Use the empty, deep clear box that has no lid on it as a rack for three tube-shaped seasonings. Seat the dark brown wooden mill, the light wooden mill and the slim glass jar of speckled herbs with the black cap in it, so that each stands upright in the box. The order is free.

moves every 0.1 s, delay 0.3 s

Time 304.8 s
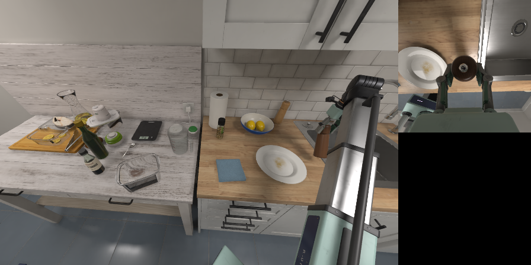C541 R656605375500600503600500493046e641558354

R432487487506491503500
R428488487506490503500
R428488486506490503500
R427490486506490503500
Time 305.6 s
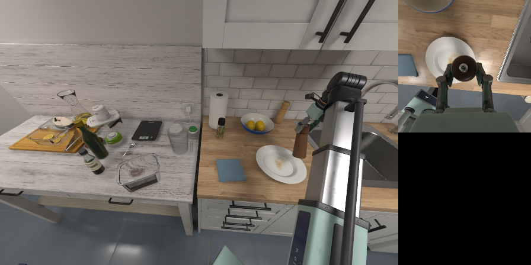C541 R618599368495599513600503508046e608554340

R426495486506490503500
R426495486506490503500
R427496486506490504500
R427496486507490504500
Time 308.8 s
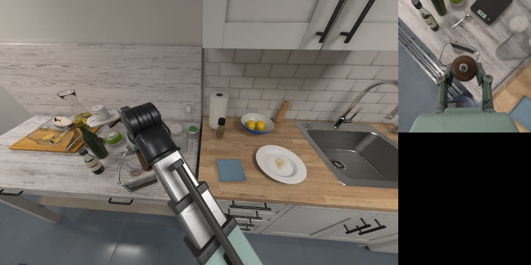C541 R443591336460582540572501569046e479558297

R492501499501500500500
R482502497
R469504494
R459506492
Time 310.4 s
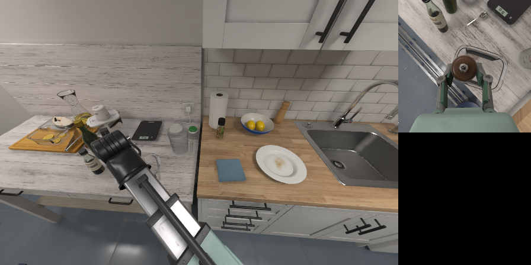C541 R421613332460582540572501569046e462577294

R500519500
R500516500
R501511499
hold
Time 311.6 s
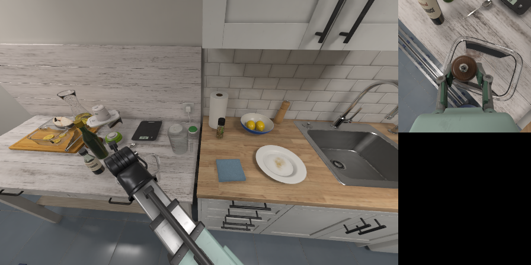C541 R422626332460582541572501569048e462587293

hold
R500495500
R500487500
R500475500
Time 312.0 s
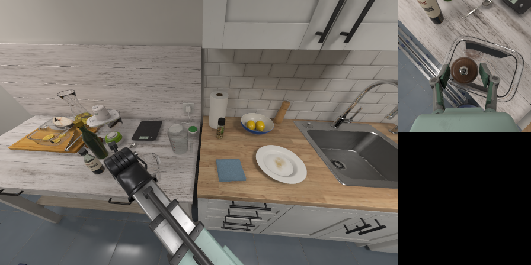C541 R422626332460582541572501569064e462587293

R500464500
R507457504
R519455510
R535462519499501500503
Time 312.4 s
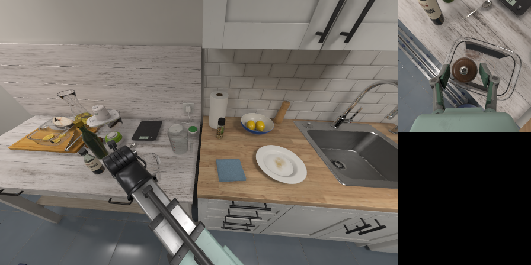C541 R422622332460582541572501569064e462582293

R549474526498504499500
R559486532496507499511
R564495534495511497500
R566499536494514497509
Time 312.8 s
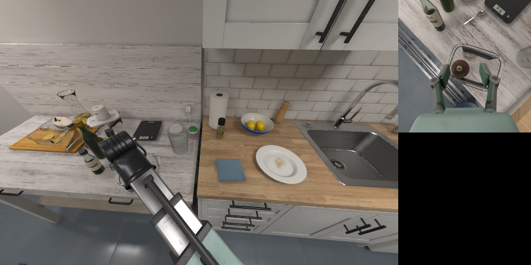C541 R428609335460582541573501569064e468572297

R566501536494516496500
R565501537493517496503
R565501538493517496500
R565500539493517496500
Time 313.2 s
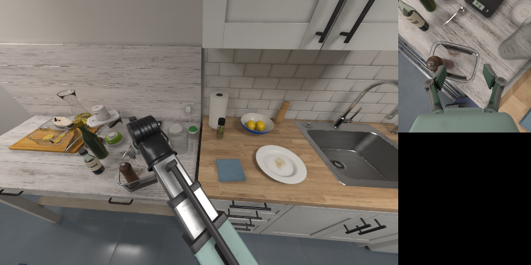C541 R447606346467585540580503560083e482569307

R565499539493517496500
R565499539493516496500
R565499538493516496500
R565500538493516497500
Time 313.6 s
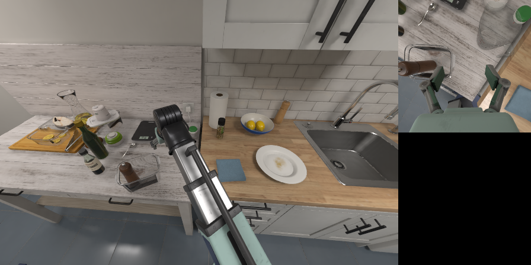C541 R468607358477589538589504544086e493567318

R565500537493517497500
R565500537493517496500
R565500538493517496500
R565500538493516496500
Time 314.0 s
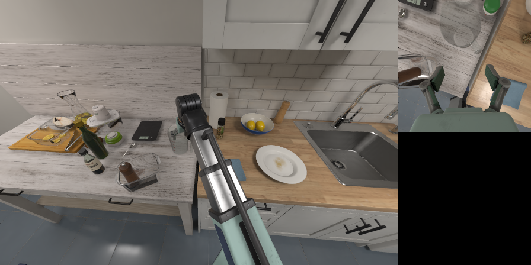C541 R488606370486593534596504528086e506565331

R565500538494514497500
R564500537496510497500
R562500536498506498500
R556500533
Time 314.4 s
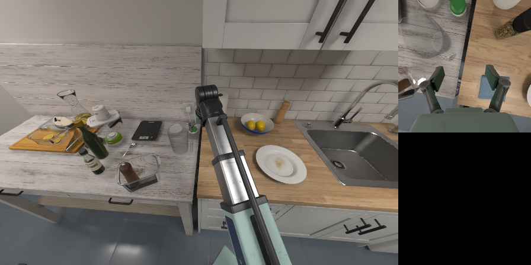C541 R508606381495596529599502510086e518563345

R546500527
R532500519
hold
hold
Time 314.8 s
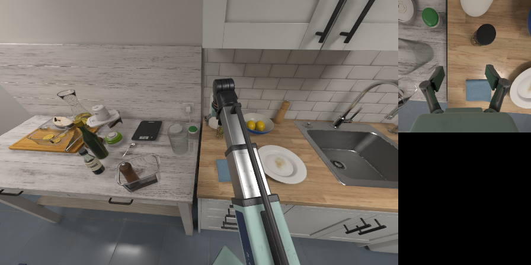C541 R527607392499597526600500504086e532562356

R502500501
hold
hold
R501504505
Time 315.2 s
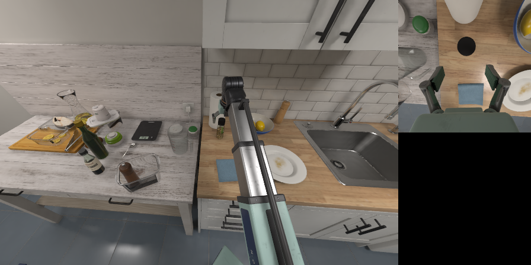C541 R533607396499597526600500503086e536562358

R502509510500500500495
R503517519
R503523525499500500487
R502524527
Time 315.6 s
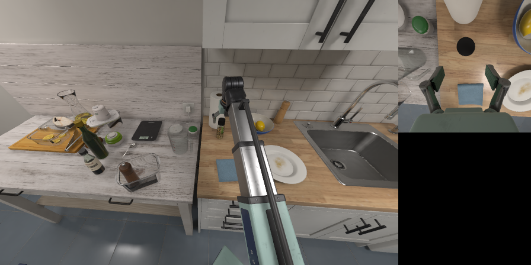C541 R534607396499596526600500503086e536563359

R501521525500500500494
R500517520
R500513515
R500508510
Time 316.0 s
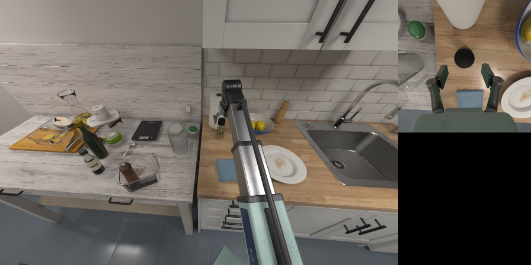C541 R534613404499597525600500503069e537568367

hold
hold
hold
R500500500500500500460
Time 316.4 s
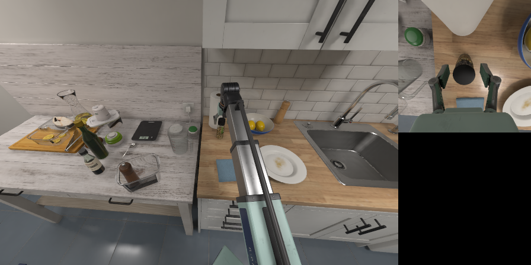C541 R534617408499597526600500503066e537571370

R500500500500500500460
R500500500500500500460
R500500500500500500460
R500501500500500500460
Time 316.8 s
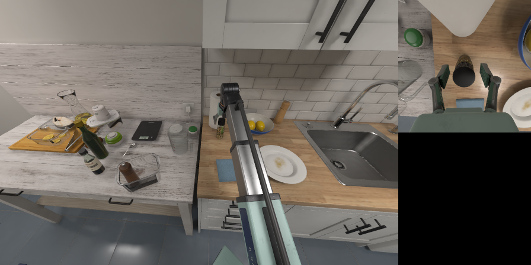C541 R534618409499597526600500503064e537571370

hold
R500496500
R500487500
R500478500
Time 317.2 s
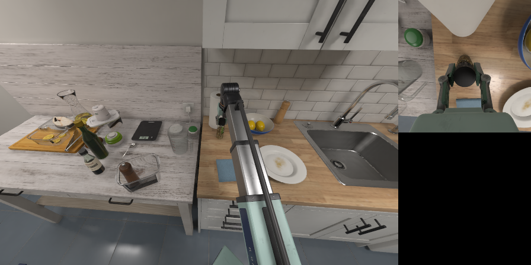C541 R534618409499597526600500503039e537571370

R500470500
R500472500
R500480500
hold
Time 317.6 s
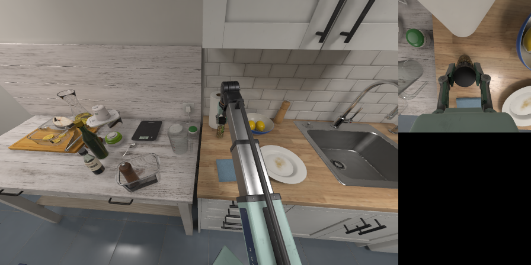C541 R534614409499597526600500503039e537567371

hold
hold
hold
R495495494
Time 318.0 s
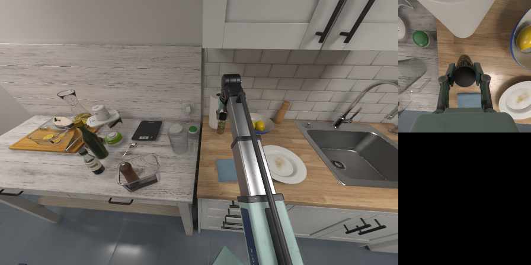C541 R534608409499597526600500503039e537562371

R489491487
R479483475500501500500
R470477466
R462472459
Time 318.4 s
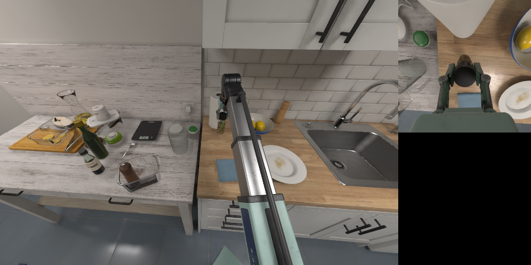C541 R534607408499597526600500503039e536561369

R457469455
R453468455
R451468456500501500500
R448470457
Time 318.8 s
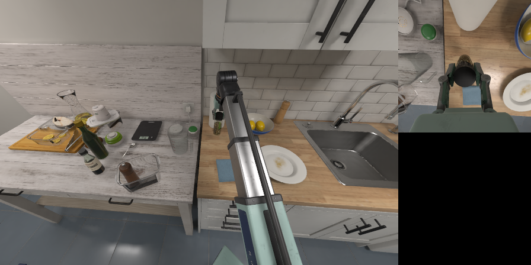C541 R525600398500596526600500502039e526555359

R446473459
R442479461
R439485464499501501500
R436494467
